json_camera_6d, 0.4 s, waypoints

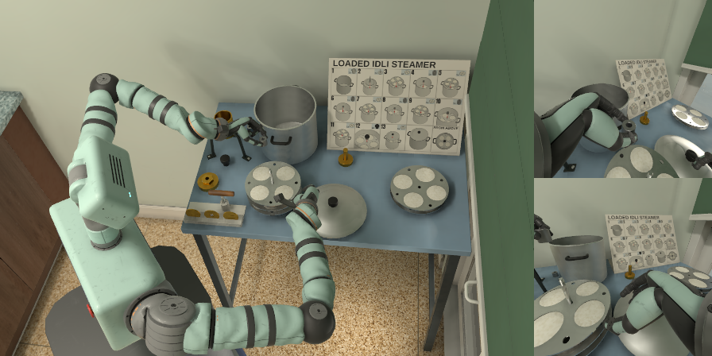R 90 50 1598, -38 5 92, 73 -59 33, 28, tips 12 11 105, 13 67 105, 5 37 62. L -14 -111 1612, 77 59 25, -41 75 -52, 8, tips 13 -24 104, 13 -54 105, 6 -37 55. Base. Camera 1412, -12 -61 -78
{"right": {"position": [0.090, 0.050, 1.598], "rotation": [-0.564, -0.804, -0.190, 0.733, -0.593, 0.332], "gripper": 0.028, "thumb": [0.012, 0.011, 0.105], "index": [0.013, 0.067, 0.105], "middle": [0.005, 0.037, 0.062]}, "left": {"position": [-0.014, -0.111, 1.612], "rotation": [0.494, -0.295, -0.818, -0.408, 0.752, -0.518], "gripper": 0.008, "thumb": [0.013, -0.024, 0.104], "index": [0.013, -0.054, 0.105], "middle": [0.006, -0.037, 0.055]}, "base": [0.000, 0.000, 0.000]}

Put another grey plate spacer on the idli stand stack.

{"right": {"position": [0.090, 0.050, 1.597], "rotation": [-0.563, -0.804, -0.190, 0.734, -0.593, 0.333], "gripper": 0.028, "thumb": [0.013, 0.011, 0.105], "index": [0.013, 0.068, 0.105], "middle": [0.005, 0.037, 0.063]}, "left": {"position": [0.002, -0.041, 1.614], "rotation": [0.495, -0.296, -0.817, -0.411, 0.748, -0.521], "gripper": 0.000, "thumb": [0.014, -0.029, 0.103], "index": [0.014, -0.049, 0.104], "middle": [0.006, -0.037, 0.056]}, "base": [0.000, 0.000, 0.000]}
